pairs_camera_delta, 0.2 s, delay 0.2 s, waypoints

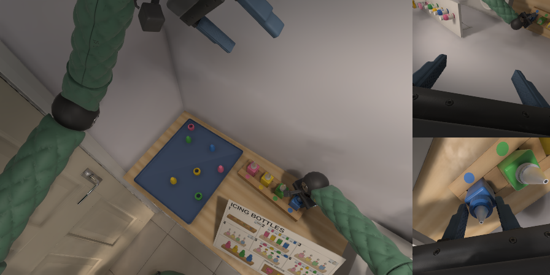R 399 266 1041, 6 49 87, -36 -80 48, 46. L 64 -157 378, 76 46 45, -44 -14 89, 110. Base. Camera 1169, -6 -49 -87

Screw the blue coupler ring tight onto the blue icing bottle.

R: position x=+0 y=+0 z=+0 rotation rx=-0.1 ry=-1.0 rz=-1.7 grip=-22 | L: position x=+0 y=+0 z=+0 | base forward=+0 left=+1 turn_left=+0.0
